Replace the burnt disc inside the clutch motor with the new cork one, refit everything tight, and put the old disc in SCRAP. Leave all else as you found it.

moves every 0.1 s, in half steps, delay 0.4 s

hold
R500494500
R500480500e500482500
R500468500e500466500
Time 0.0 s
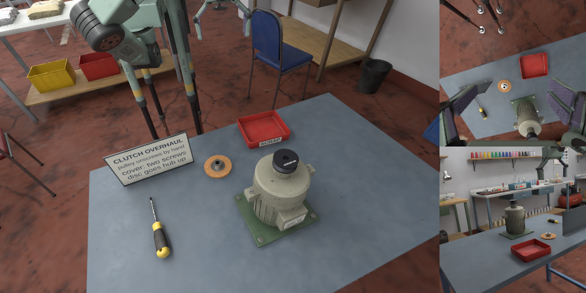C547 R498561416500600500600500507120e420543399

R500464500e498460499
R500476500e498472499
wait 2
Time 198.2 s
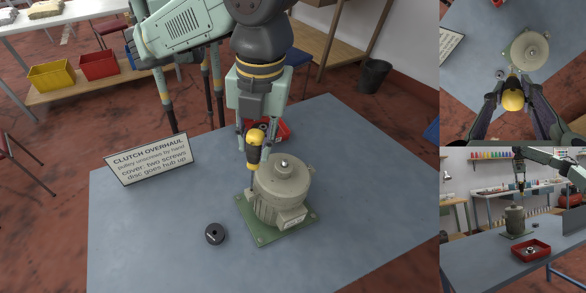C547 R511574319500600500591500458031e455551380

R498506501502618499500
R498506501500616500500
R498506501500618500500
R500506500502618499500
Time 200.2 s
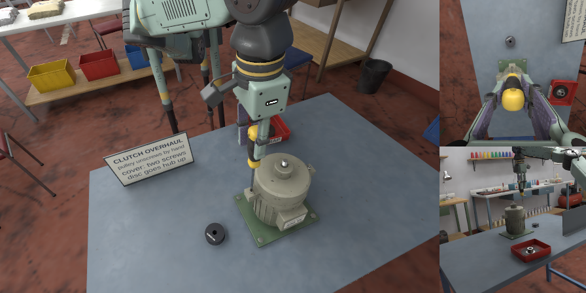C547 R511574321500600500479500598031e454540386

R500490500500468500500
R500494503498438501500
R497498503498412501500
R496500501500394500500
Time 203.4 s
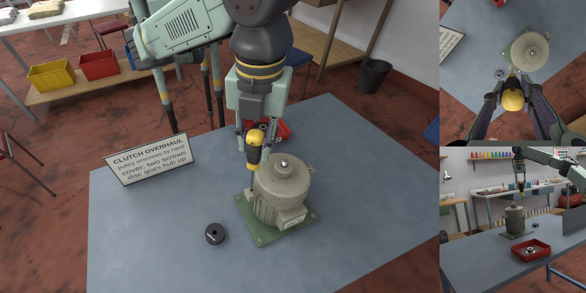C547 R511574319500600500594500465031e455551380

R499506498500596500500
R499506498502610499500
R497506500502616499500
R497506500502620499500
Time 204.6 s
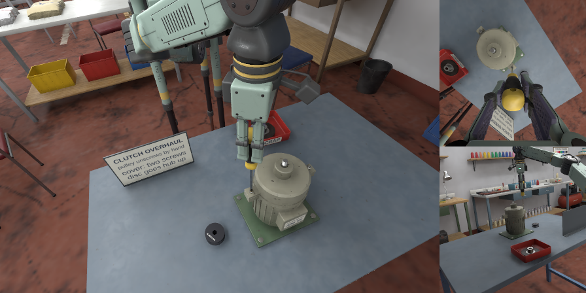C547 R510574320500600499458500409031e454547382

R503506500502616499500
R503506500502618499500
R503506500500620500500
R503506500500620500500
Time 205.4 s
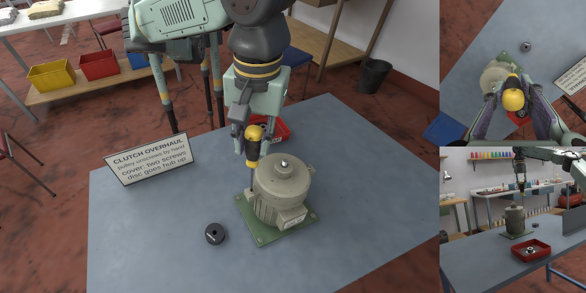C547 R510574321500600500413500550031e453543384

R502506496502606499500
R502504499500586500500
R502498499500546500500
R500490500500508500500
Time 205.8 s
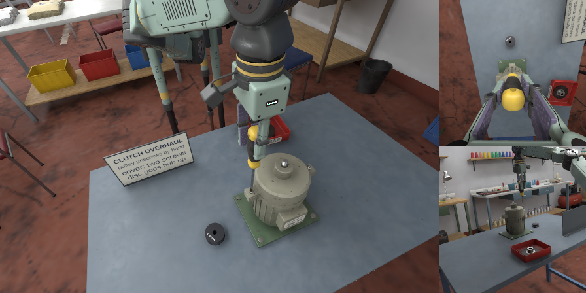C547 R511574321500600500479500598031e454540386

R500490500500468500500
R498494501500438500500
R498500501500410500500
R496500501500394500500
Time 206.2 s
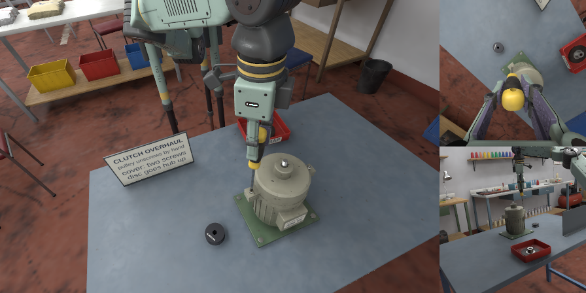C547 R511574320500600500536500593031e456538387

R496498501500388500500
R497498500500386500500
R499500498500384500500
R499500498500382500500
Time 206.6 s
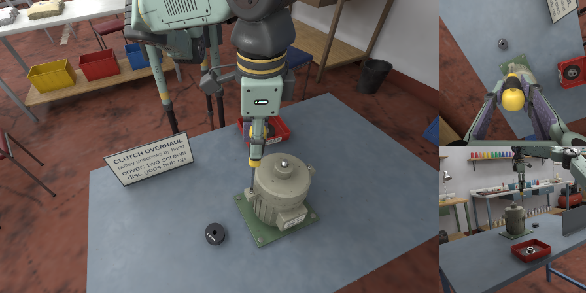C547 R511573321500600500497500600031e455539386

R497500500500384500500
R497500500500384500500
R499500498500382500500
R500500497500382500500
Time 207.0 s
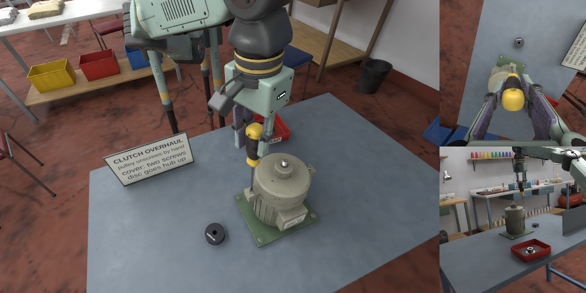C547 R510573320500600500425500566031e455542385

R500500497500382500500
R500500497499384498500
R500500497499384498500
R500500497500382500500
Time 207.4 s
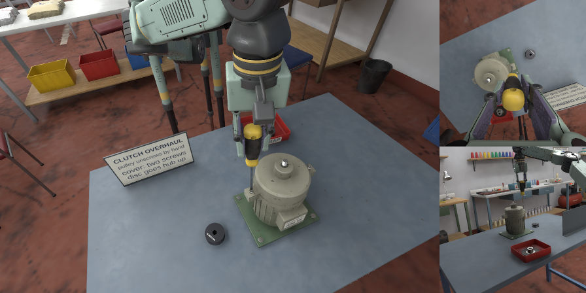C547 R510573320500600500401500489031e454544383

R502500499500382500500
R502500499498384501500
R502500499498386501500
R502500499500384500500
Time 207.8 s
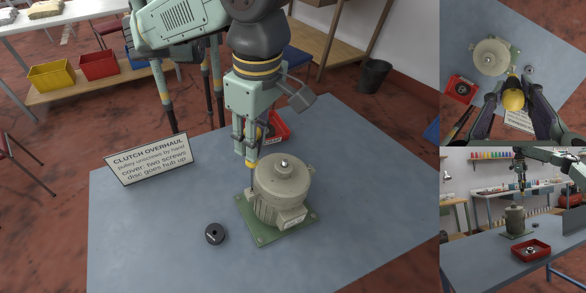C547 R510573320501600500441500419031e454547382

R504500499500384500500
R503498500500386500500
R501498502498400501500
R501500502500420500500
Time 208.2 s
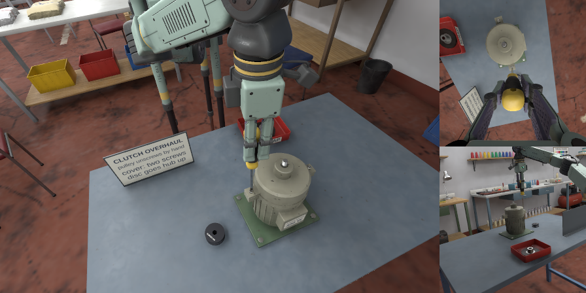C547 R510573319500600500521500402031e455548381

R503508500500454500500
R503514500500482500500
R500512500
hold
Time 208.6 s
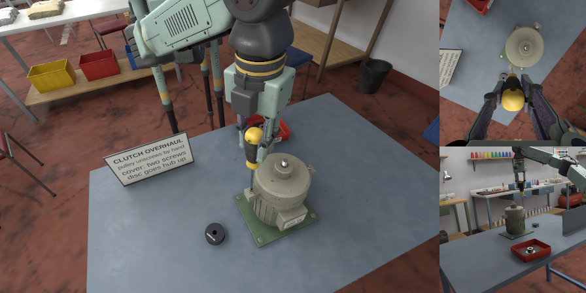C547 R511573319500600500584500446031e456550381

hold
R499506498500532500500
R499506498500568500500
R499506498502596499500
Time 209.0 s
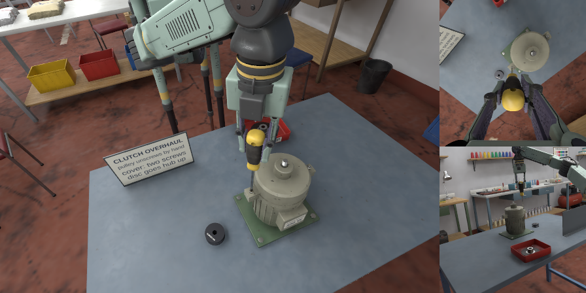C547 R511574319500600500594500465031e455551380

R497506497502610499500
R497506500502618499500
R497506500500618500500
R498506501500620500500
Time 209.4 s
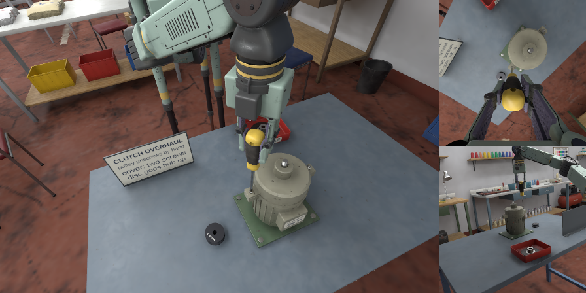C547 R511574319500600499584500445031e455550380

R497506500502620499500
R498506501502620499500
R498506501502618499500
R501506502500620500500
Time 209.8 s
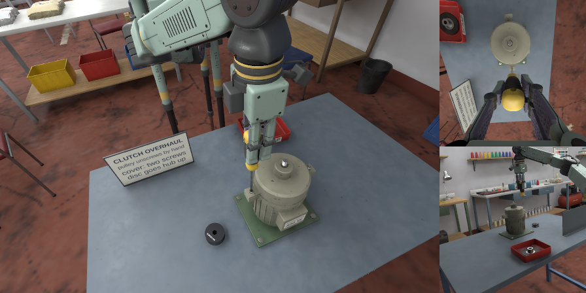C547 R510574319500600499520499402031e454549381

R501506502502618499500
R501506502502618499500
R501506502502620499500
R504506502500620500500
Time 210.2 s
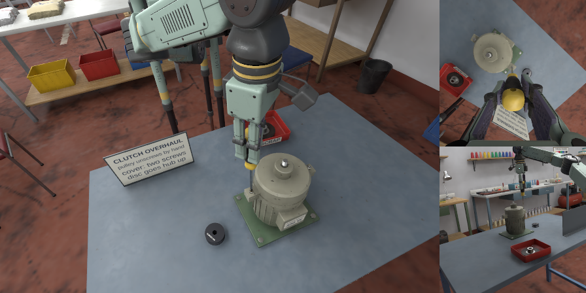C547 R510574320500600500440500420031e453547382

R503506500500622500500
R503506500502620499500
R502506499500618497500
R502506499500592500500
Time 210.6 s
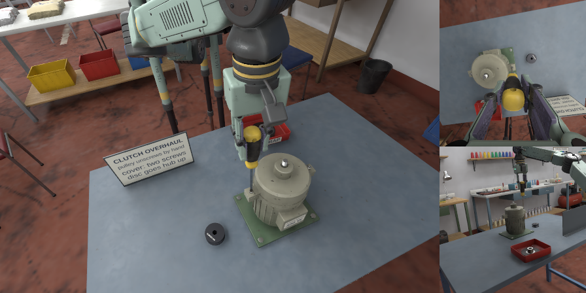C547 R510574320500600500401500489031e453545383

R499500498500476500500
R499500498
R499500498500470500500
hold
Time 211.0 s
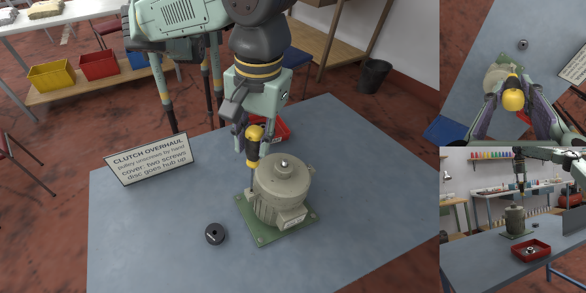C547 R510574321500600500423500564031e453542385

hold
R500500500500506500500
R500500500500514500500
R500500500500512500500
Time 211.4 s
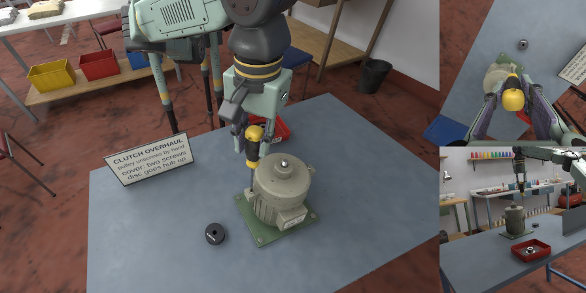C547 R510574321500600500417500556031e454543384

hold
hold
R500490500
R500478503500498500500
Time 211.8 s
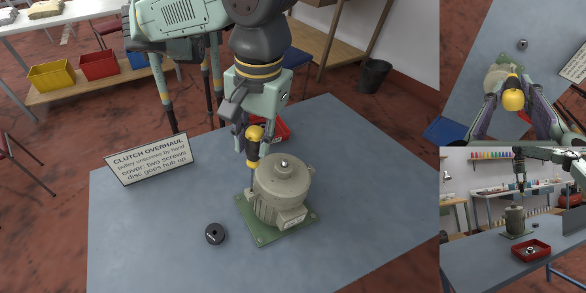C547 R510574321500600500420500560031e454542385

R493476511500482500500
R487482521500462500500
R482488538500436500500
R485490551500414500500
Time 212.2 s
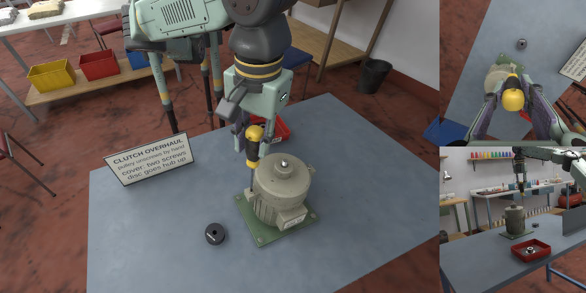C547 R510574321500600500421500562031e454542385

R497492562500400500500
R511496566500394500500
R525498568501390502500
R535498564503390500500
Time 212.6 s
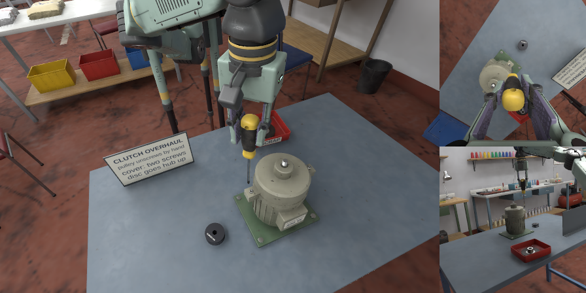C547 R508570325500600500408500539031e450540386

R547500557503390500500
R554500549501390502500
R563500538500392500500
R568500529502392499500
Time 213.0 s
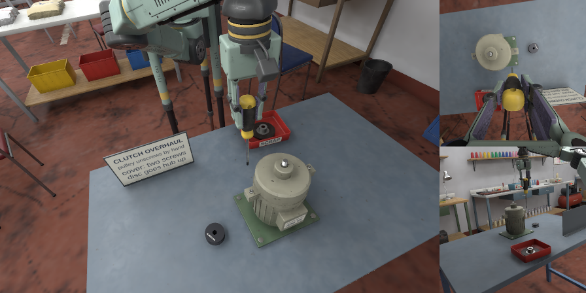C547 R510569338500600499406499466031e441541388

R571500514502392499500
R573500504500390500500
R572500490500390500500
R570500478500390500500e581506498
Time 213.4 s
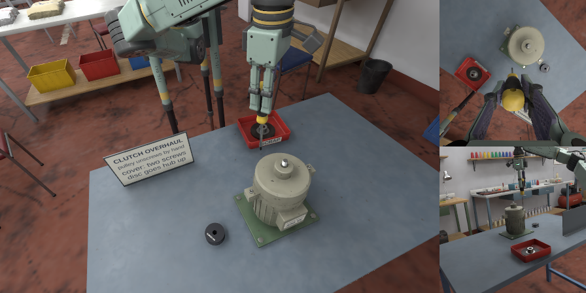C547 R521569349500600499459499409031e446544385

R564502465499390498500e576500504
R557504456499390498500e576498510
R542506450497400500500
R529508447496412498500
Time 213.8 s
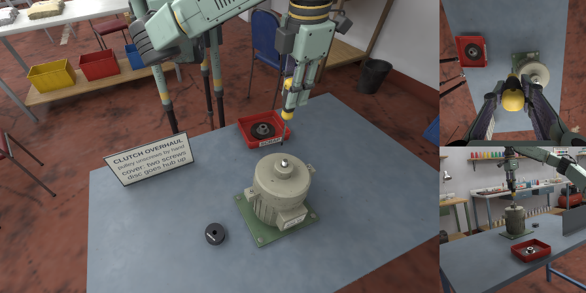C547 R536569350500600501535501406031e462548381

R515508459497438497500
R506504469499460498500
R502500483498480501500
hold
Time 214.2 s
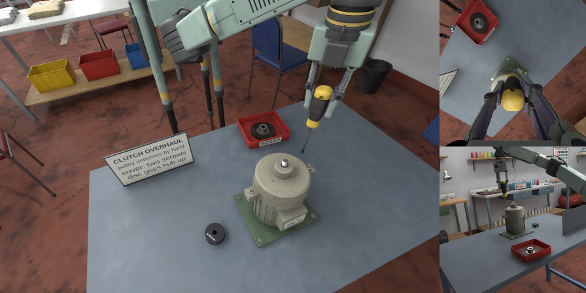C547 R547570342499600501591501458031e478548382

R500500500
hold
hold
R500506500
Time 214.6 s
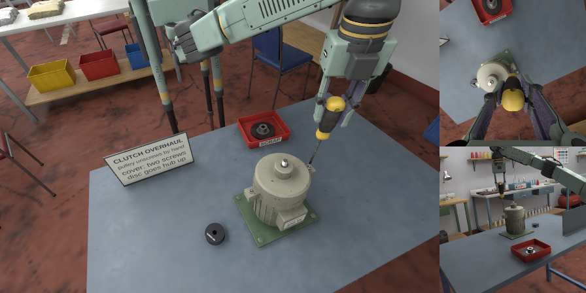C547 R550571335500600501599500489031e485549384

R499514498
R499518498
R500516500
R500510500500500500500
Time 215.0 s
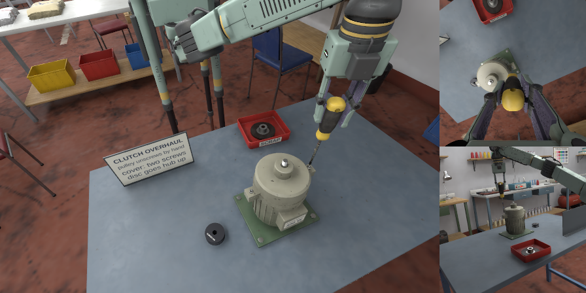C547 R550571335500600500599500489031e485549384

hold
hold
R500510497502532499500
R500510497502568499500
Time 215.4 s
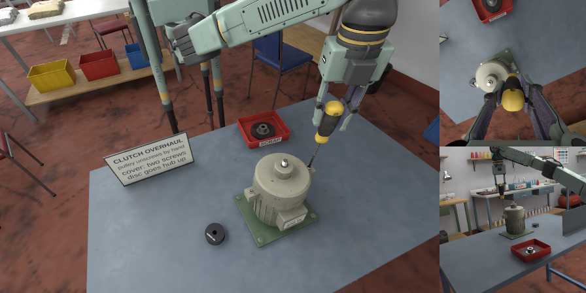C547 R550573335500600500599500489031e483550382

R499510496502596499500
R497510497502608499500
R497510497502616499500
R499510498500616500500
